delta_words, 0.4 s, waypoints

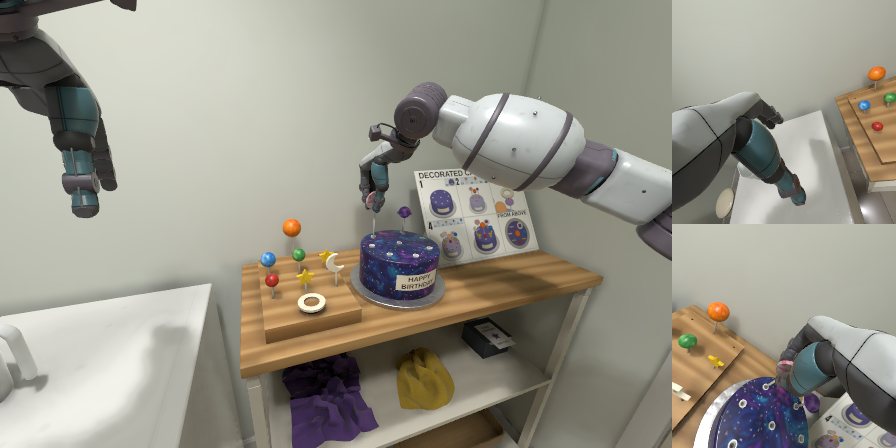R 98 191 657, 0 100 5, -38 -5 92, 3, tips 22 46 153, 30 70 154, 6 68 154. L -306 76 326, 0 100 0, 57 0 -82, 119, tips 21 14 152, 30 -130 154, 6 -130 154. Camera 399, 0 35 94, 100 0 0

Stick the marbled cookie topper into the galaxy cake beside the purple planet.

R down 23 tipaway 0 close 3t500510497i500494498m500496498 L right 0
